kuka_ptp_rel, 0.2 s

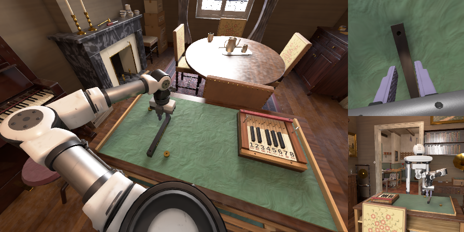R joints -64 102 91 116 79 84 -30, 678 43 85, 0 0 -100, -36 -93 0, 30. Torso joints 623. Base. Head -1 47. Camera 249 -1 573, 68 -1 -74, -2 -100 0

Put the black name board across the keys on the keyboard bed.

PTP_REL {A1 0.16, A2 -1.47, A3 0.96, A4 0.18, A5 1.74, A6 -0.24, A7 -0.32}
